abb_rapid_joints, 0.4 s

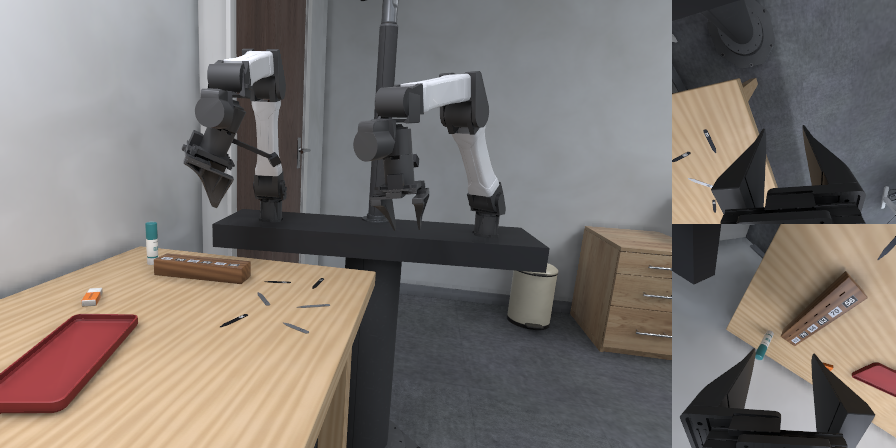R joints -1 9 97 72 116 59, 360 -344 167, 2 -43 -90, 87 46 -20, 75. L joints 38 38 65 82 97 27, 359 72 133, 2 15 -99, 19 97 15, 49. Camera 1253 27 315, -97 -11 -21, -12 99 4
T_ROB_R: MoveAbsJ [-0.8,9.4,96.5,72.2,115.7,58.6], vmax, fine, tool0;
T_ROB_R: g_MoveTo 75.0;
T_ROB_L: MoveAbsJ [37.6,37.8,64.7,82.0,97.2,26.6], vmax, fine, tool0;
T_ROB_L: g_MoveTo 48.9;

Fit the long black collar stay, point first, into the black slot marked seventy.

T_ROB_R: MoveAbsJ [1.9,15.8,99.0,67.2,125.0,84.4], vmax, fine, tool0;
T_ROB_L: MoveAbsJ [46.4,49.5,52.0,77.1,98.3,35.9], vmax, fine, tool0;
T_ROB_L: g_MoveTo 40.9;
